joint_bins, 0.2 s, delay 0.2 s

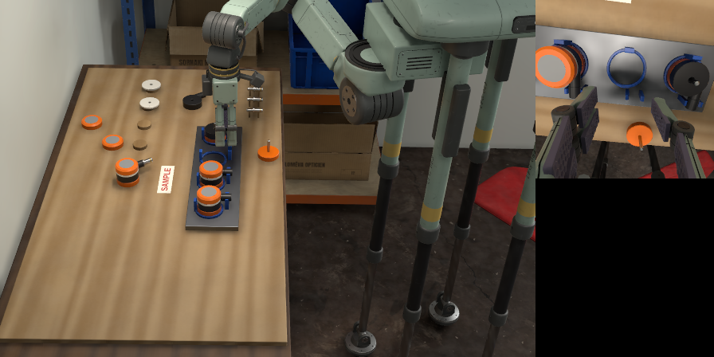R joints 78 106 -67 131 -63 96 -117, 543 -42 912, 0 0 -100, -9 -100 0, 59. Torso joints 575. Base. Camera 758 1442 1932, -16 -77 -61, -98 19 2

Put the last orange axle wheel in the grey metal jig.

127 128 128 128 128 128 128 125 128 114 102 128
